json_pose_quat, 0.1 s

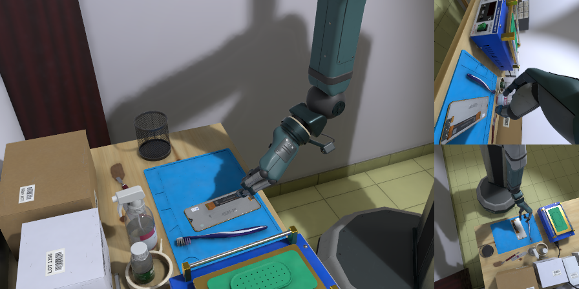R 435 427 97, 68 8 -73, 1 99 12, 15, tips 15 26 125, 15 68 125, 6 44 74. Camera 265 1064 720, 26 -74 -61, -95 -31 -3
{"arm": {"position": [0.435, 0.427, 0.097], "rotation": [0.364, 0.025, 0.930, 0.053], "gripper": 0.015, "thumb": [0.015, 0.026, 0.125], "index": [0.015, 0.068, 0.125], "middle": [0.006, 0.044, 0.074]}}

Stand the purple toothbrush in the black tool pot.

{"arm": {"position": [0.442, 0.461, 0.077], "rotation": [0.418, -0.028, 0.906, 0.059], "thumb": [0.015, 0.026, 0.124]}}
